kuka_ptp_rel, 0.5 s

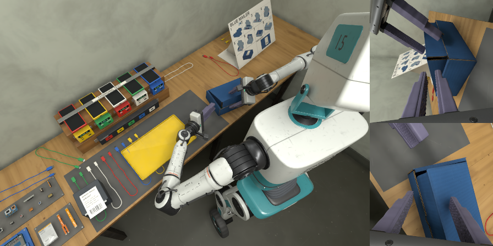R joints 84 30 -95 125 -126 79 30, 434 -35 112, 44 18 -88, 85 -40 35, 70. L joints 3 54 -32 115 -55 24 -158, 437 85 113, 46 -87 -17, -30 3 -96, 16. Torso joints 387. Base. Camera -110 499 1049, 47 -22 -85, -43 -90 -1

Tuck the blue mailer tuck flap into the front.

R: PTP_REL {A1 0.06, A2 -0.01, A3 0.05, A4 0.03, A5 0.08, A6 0.05, A7 0.00}
R: GRIP(70.1)
L: PTP_REL {A1 -1.10, A2 0.08, A3 1.41, A4 0.29, A5 -0.17, A6 0.66, A7 0.16}
